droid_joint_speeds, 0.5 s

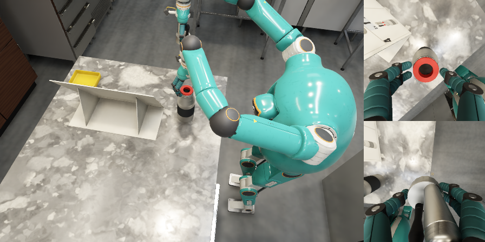R joints 112 61 -80 63 -73 104 -67, 548 -283 1174, 1 1 -100, 10 -99 -1, 59, tips 0 -37 145, 12 37 146, -12 40 146. L joints 113 35 -74 76 -73 95 -76, 484 -5 1123, 3 -5 -100, -79 -61 0, 56, tips 0 40 146, 12 -33 147, -12 -33 147. Torso joints 482. Base. Camera 409 697 1912, 7 -56 -82, -99 -16 2

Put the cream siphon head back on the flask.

[0.00, 0.00, 0.00, 0.00, 0.00, 0.00, 0.00, 0.65, 0.000, 0.000, 0.000, 0.000, 0.000, 0.000, 0.000, 0.000, 0.000, -0.33, 0.53, 0.13, 0.94, -0.42, -0.76, 0.37, 0.26, 0.000, 0.013, -0.001, 0.000, -0.020, 0.000, 0.000, -0.019, 0.000, 0.000, 0.000, 0.000, 0.000]
